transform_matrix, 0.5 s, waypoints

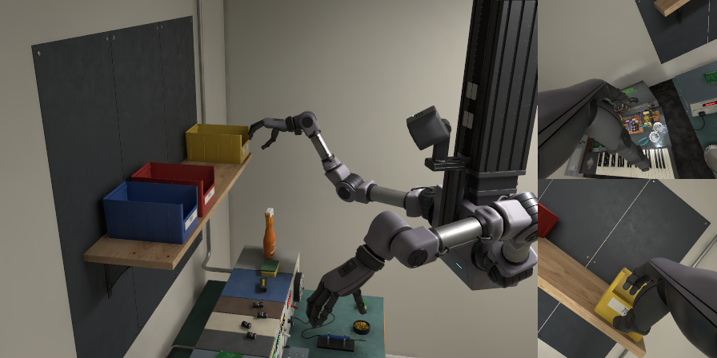R 597 -685 92, 60 -14 -78, 76 -18 62, 50, tips 15 14 124, 23 79 125, 5 78 125, -14 78 122, -35 79 109. L 592 424 17, 0 0 -100, -100 0 0, 96, tips 15 12 123, 26 -105 124, 5 -106 125, -16 -106 122, -40 -102 103. Base. Camera 919 1400 705, -16 -92 -35, -98 17 0
right matrix: 0.227 0.764 0.604 0.597 0.974 -0.180 -0.139 -0.685 0.002 0.620 -0.785 0.092; gripper: 0.050; thumb: 0.015 0.014 0.124; index: 0.023 0.079 0.125; middle: 0.005 0.078 0.125; ring: -0.014 0.078 0.122; little: -0.035 0.079 0.109
left matrix: 0.000 -1.000 0.000 0.592 -1.000 0.000 0.000 0.424 0.000 0.000 -1.000 0.017; gripper: 0.096; thumb: 0.015 0.012 0.123; index: 0.026 -0.105 0.124; middle: 0.005 -0.106 0.125; ring: -0.016 -0.106 0.122; little: -0.040 -0.102 0.103
base: 0.000 0.000 0.000

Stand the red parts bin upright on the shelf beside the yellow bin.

right matrix: 0.216 0.744 0.632 0.654 0.976 -0.167 -0.138 -0.499 0.003 0.647 -0.763 0.093; gripper: 0.051; index: 0.023 0.080 0.125; middle: 0.005 0.079 0.126; ring: -0.014 0.079 0.122
left matrix: 0.000 -1.000 0.000 0.592 -1.000 0.000 0.000 0.425 0.000 0.000 -1.000 0.017
